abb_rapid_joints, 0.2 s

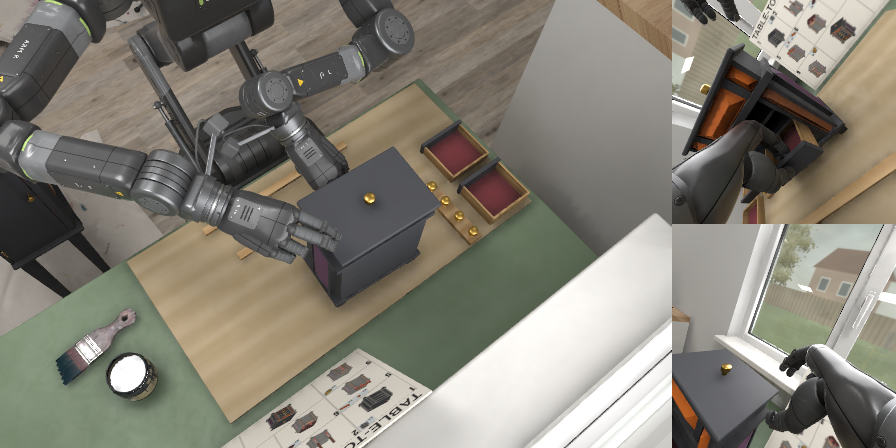R joints 97 58 -85 94 93 -26 17, 619 -190 1088, 35 50 -79, 79 29 53, 60, tips 15 9 125, 24 84 125, 7 84 126, -10 40 66, -22 39 59. L joints 68 -3 -71 92 11 -110 60, 498 -71 909, 15 28 -95, -99 6 -14, 4, tips 15 -38 124, 23 -57 126, 9 -57 127, -9 -40 57, -21 -38 54. Torso joints 255. Base. Camera 926 -383 1887, -34 26 -90, 59 80 1
T_ROB_R: MoveAbsJ [97.4,57.9,-85.2,94.4,93.2,-25.6,16.9], vmax, fine, tool0;
T_ROB_R: g_MoveTo 60.1;
T_ROB_R: Set_thumb [14.5,9.0,124.7];
T_ROB_R: Set_index [23.7,84.4,125.5];
T_ROB_R: Set_middle [6.8,83.9,125.6];
T_ROB_R: Set_ring [-9.7,40.4,66.0];
T_ROB_R: Set_little [-21.7,39.3,59.3];
T_ROB_L: MoveAbsJ [67.5,-3.5,-70.9,91.9,11.2,-110.4,59.6], vmax, fine, tool0;
T_ROB_L: g_MoveTo 4.3;
T_ROB_L: Set_thumb [14.6,-37.7,124.4];
T_ROB_L: Set_index [22.7,-56.9,125.5];
T_ROB_L: Set_middle [8.6,-57.1,127.1];
T_ROB_L: Set_ring [-9.4,-40.4,57.5];
T_ROB_L: Set_little [-20.9,-38.0,54.1];
Set_torso [255.1];
Set_base [0.0,0.0,0.0];

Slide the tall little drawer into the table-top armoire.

T_ROB_R: g_MoveTo 60.3;
T_ROB_R: Set_thumb [14.5,9.1,124.8];
T_ROB_R: Set_index [23.6,84.5,125.5];
T_ROB_R: Set_middle [6.8,84.0,125.6];
T_ROB_R: Set_ring [-9.7,40.4,66.1];
T_ROB_R: Set_little [-21.5,39.2,58.8];
T_ROB_L: g_MoveTo 6.2;
T_ROB_L: Set_thumb [14.6,-37.2,124.1];
T_ROB_L: Set_index [22.7,-58.3,124.9];
T_ROB_L: Set_middle [8.6,-58.6,126.5];
T_ROB_L: Set_ring [-9.6,-40.7,57.3];
T_ROB_L: Set_little [-19.6,-38.0,53.9];
Set_base [0.1,0.0,0.0];
